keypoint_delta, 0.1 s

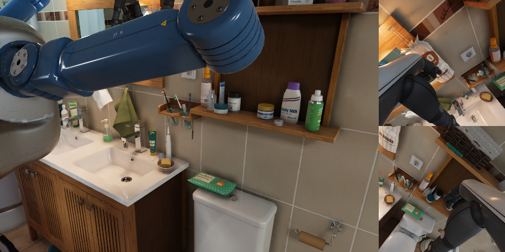R -24 -9 898, 0 100 0, 58 0 82, 133, tips 21 -15 175, 28 148 177, 6 130 177, -18 139 174, -40 144 147. L -269 -15 1246, 0 100 0, -58 0 -82, 136, tips 21 16 175, 30 -148 177, 6 -149 178, -18 -150 173, -40 -147 146. Camera 1544, 0 33 94, 100 -1 0

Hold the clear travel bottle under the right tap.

R500500500520500529480500472i494500499m503433442r503420441l510417475 L499500500501500500501500500
